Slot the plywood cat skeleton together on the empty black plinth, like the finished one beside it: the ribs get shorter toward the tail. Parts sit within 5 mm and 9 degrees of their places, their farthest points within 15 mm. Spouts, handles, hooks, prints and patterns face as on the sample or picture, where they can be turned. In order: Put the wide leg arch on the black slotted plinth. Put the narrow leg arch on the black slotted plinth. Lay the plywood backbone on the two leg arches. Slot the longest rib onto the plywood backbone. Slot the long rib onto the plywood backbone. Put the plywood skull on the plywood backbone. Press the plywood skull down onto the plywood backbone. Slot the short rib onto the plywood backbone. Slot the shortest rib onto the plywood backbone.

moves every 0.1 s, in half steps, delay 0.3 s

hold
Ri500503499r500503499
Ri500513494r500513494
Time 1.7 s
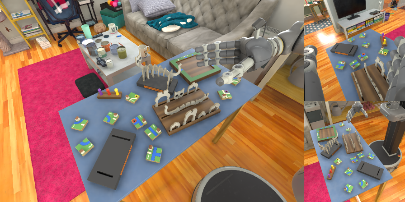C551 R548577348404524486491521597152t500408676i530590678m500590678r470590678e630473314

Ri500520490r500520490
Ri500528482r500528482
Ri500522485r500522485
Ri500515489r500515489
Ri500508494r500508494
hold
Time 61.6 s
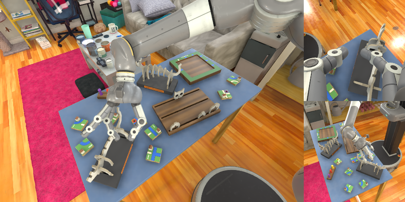C551 R477611306496565424400496502025t500475676i530617663m500523678r470624657e568527338

R597510554498482499500i500503497r500503497
R597512554500484497500i500505496r500501499e545494522
R595514552501484498500e544494521
R595512552500486500500e543492518
R595512552498488499500i500501499e545494517
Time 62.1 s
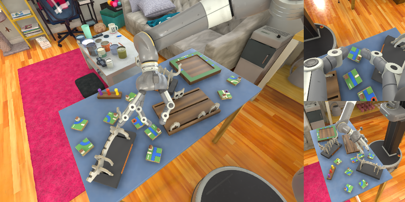C551 R506613322510564424402496483025t500475676i530621661m500523678r470625656e583523346

R596514551500488497500e541494514
R597516554501488498500e540494513
R595516552500488500500e541494512
R595516552498490499500e540500513
R595518552500492497500e538502512
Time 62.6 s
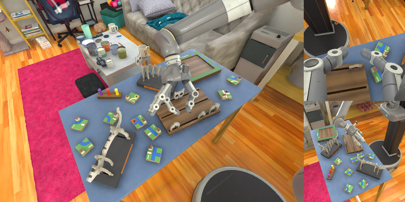C551 R532617337519565426404496472025t500475676i530625657m500523678r470625657e596521350

R595522552500492497500e537502509
R594524551501492498500e536506511
R586528548500494500500
R576534541500496500500
R551540528
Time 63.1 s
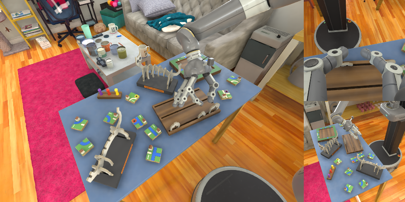C551 R556621350524564427406496465025t500475676i530625657m500523678r470625657e605520353

R525542513501498498500
R508530503
R500512500
hold
hold
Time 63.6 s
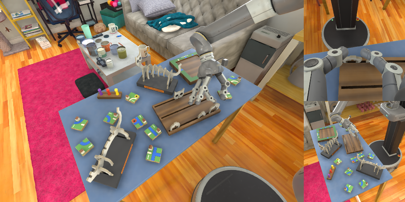C551 R573632359526564428407496462025t500475676i530625657m500523678r470625657e611526356

R497510500
R496522499
R497524498
R498520499
hold
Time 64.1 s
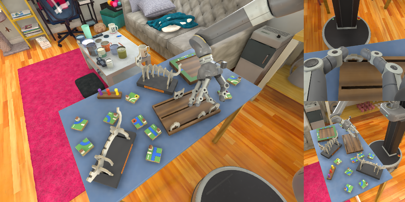C551 R573634359527564428408496462025t500475676i530625657m500523678r470625657e611528356

hold
Rt500504500m500495500
R502500501t500505500m500494500
Rt500505500
R500500500t500505500m500494500
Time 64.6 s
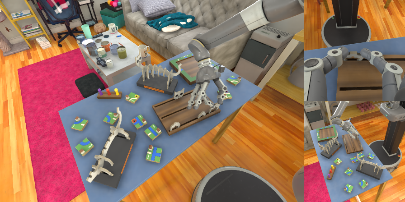C551 R572638359527564428408496462025t500475676i530625657m500523678r470625657e610530357

Rt500505500m500494500
Rt500505500m500499500
Rt500506500m500500499
Rt500502499m500495498
Rt500504498i500498502m500489497r500498502
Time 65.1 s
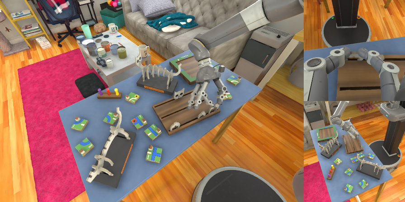C551 R572637359527564428408496462014t500480676i530625657m500517679r470625657e610530357

Rt500506497i500494505m500485495r500493506
R500498500t500509496i500493506m500485494
R500478500i500493506m500486495r500492506
R497454500t500506498i500492506m500491497r500492506
R483432500500508500500t500503499i500492506m500494498r500492506
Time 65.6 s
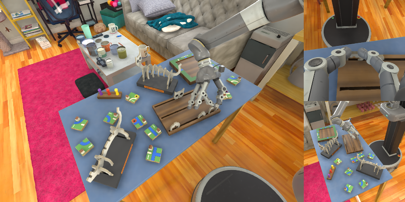C551 R572637359527564428408496462011t500482676i530623658m500516679r470623659e610530357

R465422497498516499500t500504499i500495503m500493498r500492505
R441430490498522499500t500504498i500496503r500493504e504470488
R421442481500526500500t500506498i500496502m500491497r500495503e499480492
R411456474500526500500i500494504m500490496r500494504
R404462469498524499500t500507497m500489495r500492504
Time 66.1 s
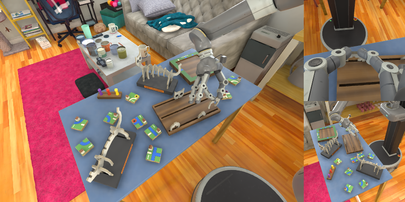C551 R567622359521565427405497470011t500482676i530611668m500516679r470609669e611520354

R404470466498524499500t500508497i500493504m500488495r500492504
R404474462499522502500m500487495r500494503
R406476460500520503500i500495503r500496502
R404476459500518503500i500495502r500496502
R405478458500518500500
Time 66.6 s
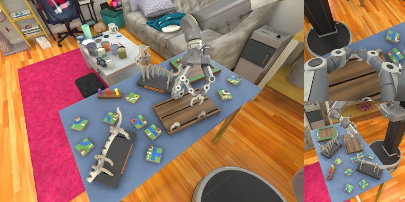C551 R543611352506564424400498490010t500482676i530605672m500516678r470600674e607517352

R405480458500518500500
R406480456500516503500i500496501
R406480453500514503500
R406482453500514500500
R407484452500514500500
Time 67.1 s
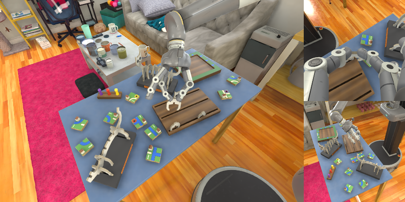C551 R517605340493564424400498507010t500482676i530598675m500516678r470595676e597515348

R407486452500512503500e460506484
R406486449500512503500e458510483
R408488447500512503500e451510480
R409492446502510501500e450510474
R411494442502510501500
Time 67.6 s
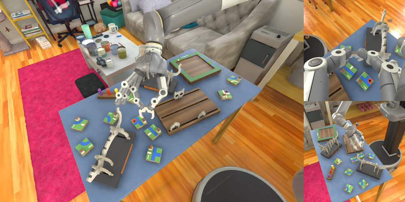C551 R488599326483564425402498520010t500482676i530594676m500516678r470595676e582516342

R412500441499508502500
R417514437499506502500
R429534438502506501500
R456556454
R484570474
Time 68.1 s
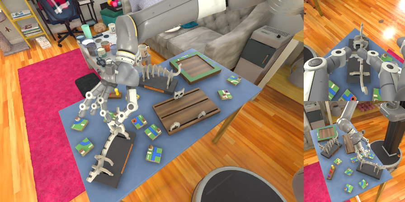C551 R463597310477564427404498528010t500482676i530594676m500516678r470595676e567522334

R499564492
R501546498
R500524500t500507497m500489496
Rt500505498i500502500m500492497r500501500
R502500501t500504499i500506498m500494498r500505497
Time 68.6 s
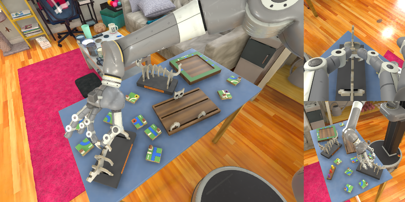C551 R455612301476564427405497530010t500482676i530594676m500516678r470595676e561530332

Ri500509496r500508496
Ri500508496m500493498r500509495
Ri500507496
R501502498500502500500
R503504500i500503498r500503498
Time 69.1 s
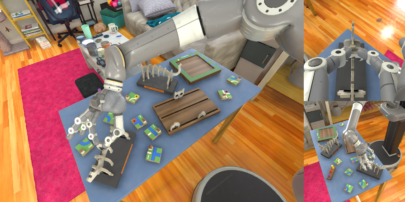C551 R455614301475564428405497530011t500482676i530601674m500516679r470600673e561530333

R503506500502502501500
R501508498
R501508498
R502510501
R502510501
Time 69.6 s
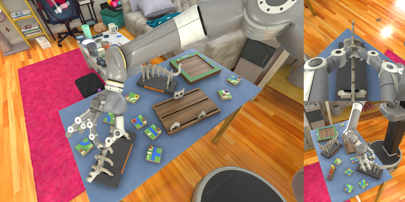C551 R455615301474565428405496531011t500482676i530606670m500516679r470606670e562530333

R500510500
R500510500
R500510500
R500510500
R500510500
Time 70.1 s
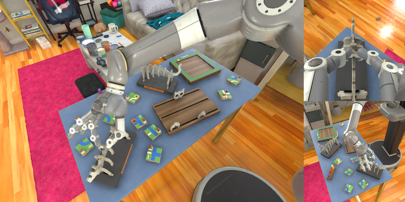C551 R455618301474565428405496531011t500482676i530607670m500516679r470607670e561532333

R500510500
R500510500
R500510500
R500510500
R500510500
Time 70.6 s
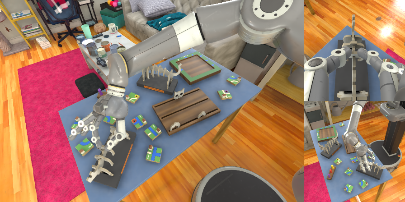C551 R455620301474565428405496531011t500482676i530607670m500516679r470607670e561533333

R500514500t500505498m500492497r500499501
R500500500i500497502m500490497r500497502
R500500500t500506498i500494504m500489496r500494504
Ri500492504r500492504
Ri500493504r500492504
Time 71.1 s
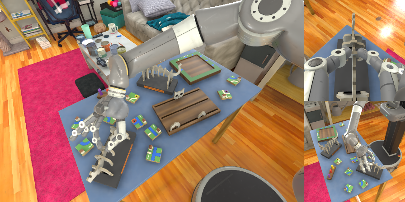C551 R455622301474565428405496531011t500482676i530607670m500516679r470607670e561534333

Ri500495502r500494503
Rt500507497i500496502m500490496r500496502
Rt500506498
Rt500503499i500499500m500495498r500500499
Rt500499500i500502499m500500501r500502499
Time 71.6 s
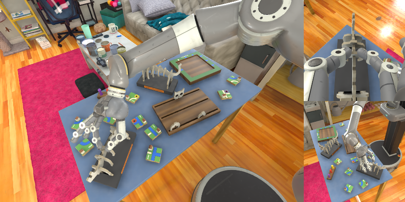C551 R455622301474565428405496531011t500482676i530598675m500516679r470597675e561534333

Rt500498500m500501500r500502499
Rt500497500m500503500
Rt500496500m500504499
Rt500496500
Rt500496500m500504500
Rm500502500
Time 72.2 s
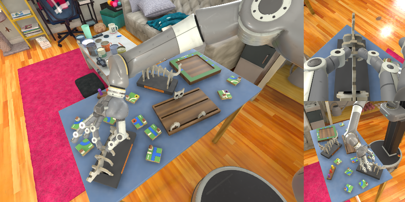C551 R455622301474565428405496531014t500480676i530598675m500518679r470597675e561534333

R500486500t500488500i500512493m500510500r500512494
R500464500t500478500i500519489m500517500r500519489
R503438502500508500500t500478500i500520488m500521500r500519488
R510420507498518499500t500485500i500515489r500516489
R520426514497526500500i500509493r500510492
